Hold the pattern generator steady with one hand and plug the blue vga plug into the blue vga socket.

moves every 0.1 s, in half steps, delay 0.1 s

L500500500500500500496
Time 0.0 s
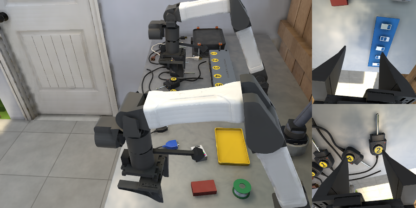C537 R522643499503600499483499401075 L497645353502600500483501401075

L502502514501498502500
L508508537501494502493
L512518565499490503500
L515528592499486503495
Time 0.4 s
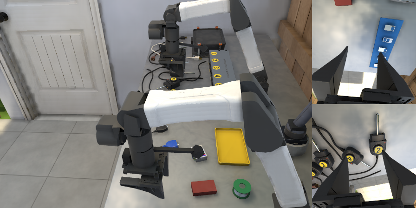C537 R522643499503600499483499401075 L497646358501600501486501401067

L514530611497484505500
L512530618498482507496
L514530622500480506500
L519532624499480504496
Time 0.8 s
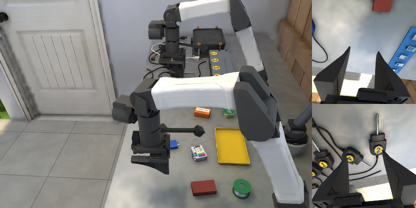C537 R522643499503600499483499401075 L500651380496600501497500400058

L518530622497482505500
L514526615497484505500
L510520598499484504500
L512518582499486503500
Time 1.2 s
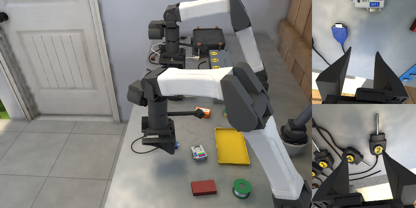C537 R522643499503600499483499401075 L504656405493600500511500401054

L514518565496490501500
L510516545496492501500
L507514529
L502510514498498501500
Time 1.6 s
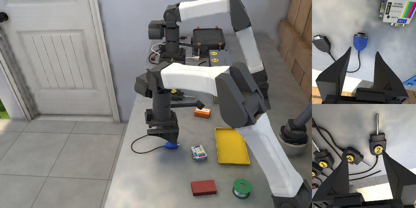C537 R522643499503600499483499401075 L506658415492600499516500401054

hold
L501504502
hold
L499514504501496502500
L500526506503492503500
L506542505503492501500
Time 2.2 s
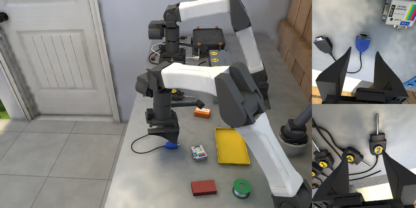C537 R522643499503600499483499401075 L506660416491600500518501402054

L507548502500494500500
L505540503
L503532503
L504522501
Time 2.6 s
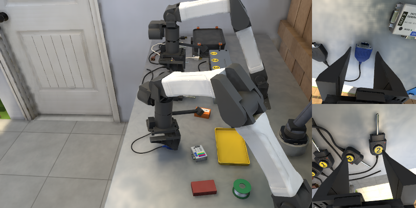C537 R522643499503600499483499401075 L507668416491600500521502402054

L504514499
L504512499499500498494
hold
hold
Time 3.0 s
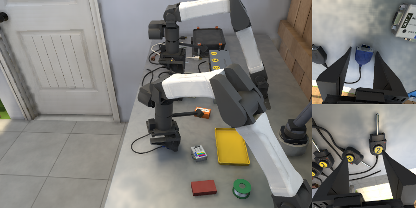C537 R522643499503600499483499401075 L507669416491600500521502402047

hold
L506512498497500499460
L506512498497500499460
L506512498499500498467
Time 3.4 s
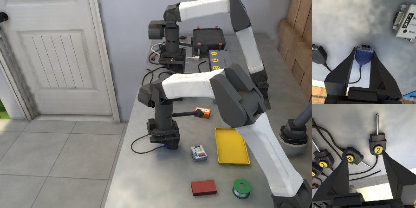C537 R522643499503600499483499401075 L507669417490600500521502402033

hold
L504506499
L503486501500500500500
L500464506503500503500
L495454506
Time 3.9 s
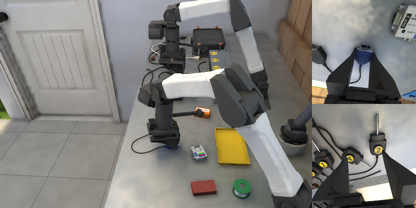C537 R522643499503600499483499401075 L507668416491600500521502402033

L496452508
L497460509
hold
hold
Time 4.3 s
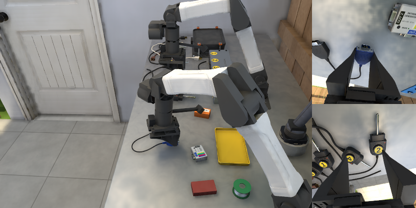C537 R522643499503600499483499401075 L507664416491600500521502402033

L497480503503498503500
L501482483503492503500
L505484463503484501500
L512488438502474499500
L515492422502468499500
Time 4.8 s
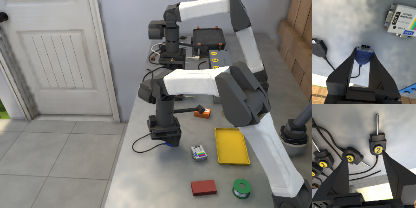C537 R522643499503600499483499401075 L508663412491600500528502404033

L519494416501466497500
L517496423501468497500
L517500442502474499500
L518504463502482499500
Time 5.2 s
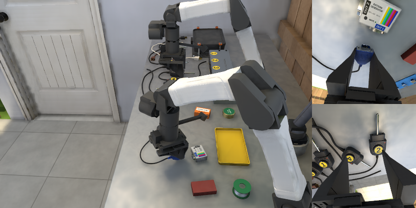C537 R522643499503600499483499401075 L511663396493600497547501412033

L519508488
L521512506
L513506508
hold
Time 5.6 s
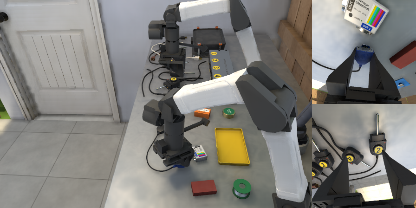C537 R522643499503600499483499401075 L514666393494600497552500415033

hold
R503502478500498506500 L502508499504496499500
R506504452500496513500 L501520497503492497500
R510506425500492519500 L501522497503492495500
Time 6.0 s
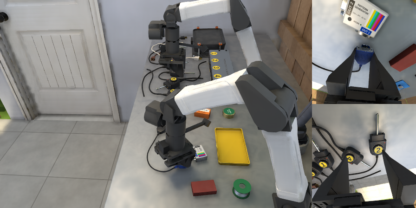C537 R522644498502600499484499401075 L515667393494600497553500415033

R511508408497490524500 L499516496503492495510
R514510393498488528500 L501514496501494496503
R514512386499488530500 L503512497501496496500
R517514381499486530500 L501508497509500489500
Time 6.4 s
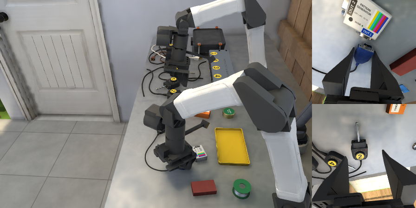C537 R523647478485599498492497400075 L514669393496600499556501417037

R519516381499486530500 L500506500518502477500
R519514381499488530500 L500504500524502469500
R517514381499488530500 L501502502524500465500
R515522384500488527500 L503500503524500465500
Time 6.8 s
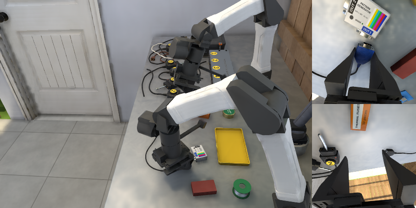C537 R526650454465594495502495400075 L515669393511599511556503417036

R515530384502486527500 L503500503526502462500
R517528383500486527500 L504502505528502462500
R519526387500488527500 L504502505524500465490
R517522390500488525500 L504502505517500476490
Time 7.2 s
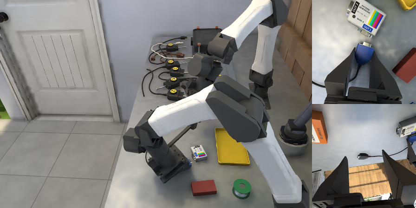C537 R528654431448585490513496401075 L515669394534590527556504417036

R511518398499490523500 L503504501506500487490
R511516410500490521500 L500504500501500496490
R509512422500492519500 L500504500501500497490
R505506437499494515500 L497494499502500499500
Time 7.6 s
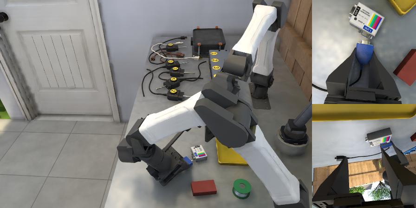C537 R531657412437576486521499402075 L515668394540586531556504417033

R501502451497496511500 L496484501503500501500
R499500469 L496484501
hold
R497500490
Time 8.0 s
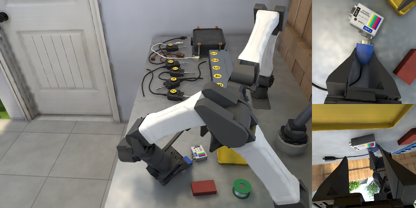C537 R531658405433573484523500403075 L515668394540586531556504417033

hold
R496502493
R486510496501500504500
R476518497503500503500
R476528497505500503500
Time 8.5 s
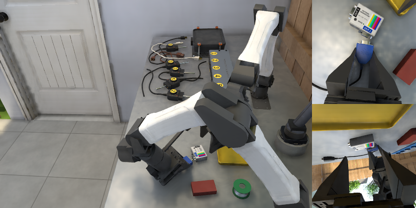C537 R530659405432572484524500403075 L515668394541586531556504417033

R475534502504502501500
R484536503504502501500
R494534506504500499500
R498532507504500499500
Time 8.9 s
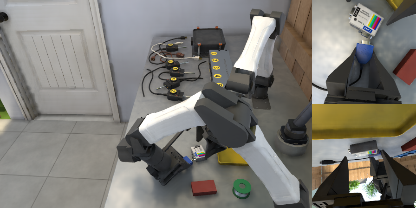C537 R527664405432572486523503403075 L515668394540586531556504417033

R501528508
R501522508
R501516508
hold
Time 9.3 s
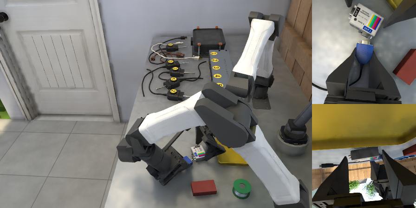C537 R528667405433573486523503403075 L515668394540586531556504417033

R500512506502500499495
hold
hold
hold
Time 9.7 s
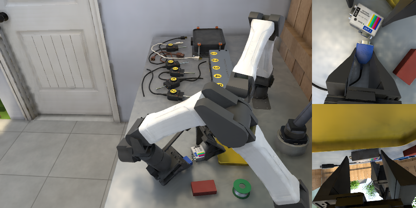C537 R528667405433573486523503403070 L515668394540586531556504417033

R499510504502500499460
R499510504502500499460
R499510504502500499490
R499510504502500499490
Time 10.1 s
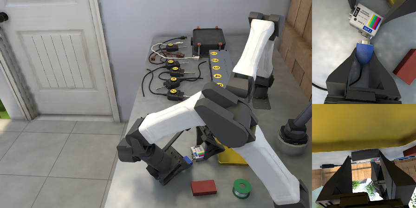C537 R528667405433573486523503403061 L515668394540586531556504417033

R499510504502500499490
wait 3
R497500503500490500500
R497494503498478501500
R499492504498470501500
R500494506500466500500
R504504511503466495500
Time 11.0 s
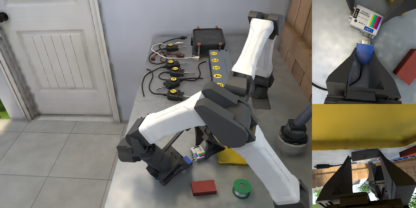C537 R528667406436573476538503407061 L515668394540586531556504417033

R510516520506472492500
R512518519506482492500
hold
hold
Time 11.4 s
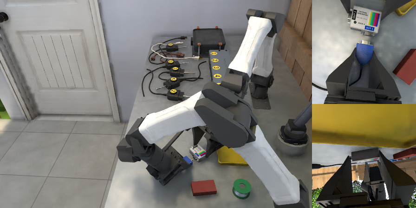C537 R527668406441574467552503414061 L515668394540586531556504417033

hold
L499488504497502505500
L502488508494504506500
L504490507492504507500
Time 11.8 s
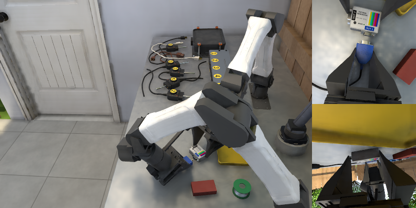C537 R527668406441574467552503414061 L516668394540587529555503417033

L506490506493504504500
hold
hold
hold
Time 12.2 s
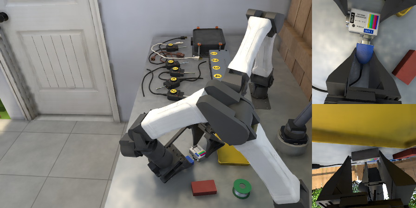C537 R527668406441574467552503414061 L517668395540588526554500416033

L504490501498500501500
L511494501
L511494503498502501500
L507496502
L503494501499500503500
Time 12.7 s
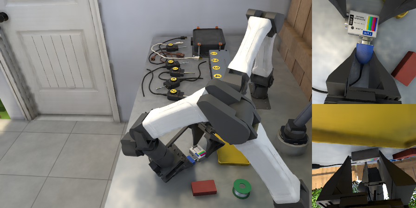C537 R527668406441574467552503414061 L518668395540588525553500415034

L503494501
hold
hold
L504496499500500500490
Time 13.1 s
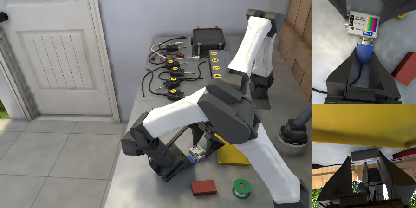C537 R527668406441574467552503414061 L518668395539589525553500415033

L504496499498500501490
L504496501499502503490
hold
L504496499500500500500
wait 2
L504494501499498503500
hold
L504494501497496503500
hold
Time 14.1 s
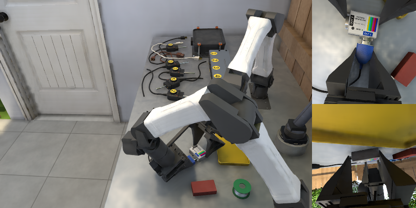C537 R527668406441574467552503415061 L518668395538589525554500416033

hold
hold
hold
R501506508501500502500 L523486507500500494500
R485496499496502508500 L543478516504500486500
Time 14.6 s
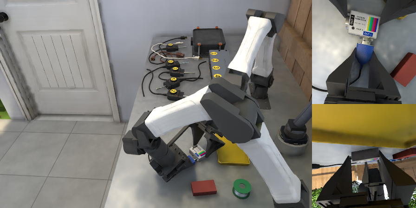C537 R527668406441573466552503415061 L518668396538589524555499417033

R472490492493506511500 L564468524507500475500
R458482486488508514500 L586456531509500462500
R433460480478518524500 L599444540509494449500
R410440476470528531500 L609434547508486441500
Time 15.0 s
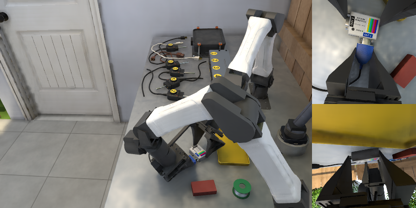C537 R527668406440573466551502414061 L519667396538589525557498418033

R406434475469530533500 L612432548510486440500
R411436470470522533500 L613432544513496443500
R425438455473504534500 L621436537519514448500
R437440442477486533500 L626438533523528453500
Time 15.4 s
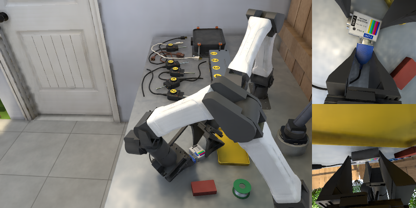C537 R526667406440573467550502413061 L520667397538589525559497419033

R439440442474488531500 L625438531521524453500
R434440445470502531500 L620436535515510447500
R419438463465522530500 L610436543508490441500
R408436475464536531500 L605434546507478435500
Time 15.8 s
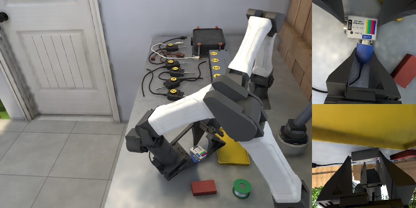C537 R527667406441573465554503416061 L521667396538589524553500415033

R419438463468518531500 L611436540511494442500
R433438448475498533500 L620438533517514448500
R422436460470510533500 L615436537516502445500
R411436470467530534500 L608432543510484438500
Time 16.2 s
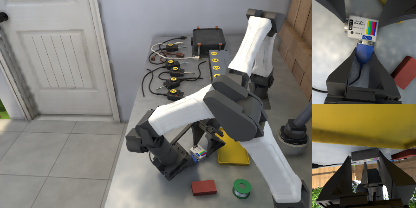C537 R527667406441573465553502415061 L521667397538589524554499416033

R422438460470516533500 L613434539513496441500
R435438447474498531500 L622438533519516448500
R425436457470508533500 L617436536517506446500
R414436469469526533500 L610432543510488440500
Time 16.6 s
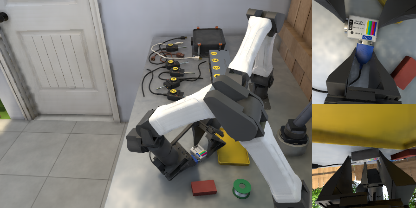C537 R527667406442573465554502416061 L521667396538589524554500416033

R419436463469520533500 L612434542511494442500
R427436456472508532500 L617438536517506446500
R423436457472510532500 L615436539516504445500
R419436463470518533500 L614436541515498443500
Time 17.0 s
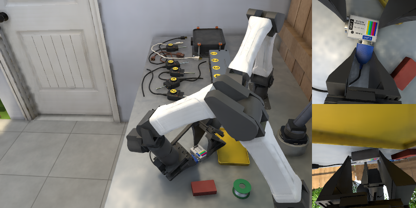C537 R527667406441573466553502415061 L521667397538589524556499417033

hold
R420436460470514533500 L616436541515500443500
R422436460
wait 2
R451468478483512518500 L569462524510500465500
R480498496497508505500 L525486511506502486500
R514526523512504490500 L489500499501502502500
R542548545524502478500 L463508491497500516500
R547554550526500475500 L458508488497498518500
R540552548 L466508492499500515500
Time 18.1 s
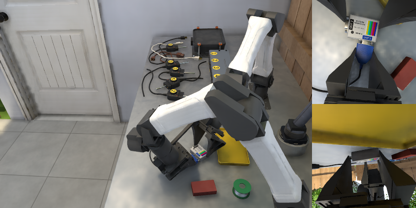C537 R528668406442574466553503415061 L520668396536590523556499417033

R527542533518502484500 L480504496501500508500
R514530523512504490500 L492500501501500502500
R510528520510504493500 L494500500501500502500
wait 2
R504514511505502496512 L496502499501500502511
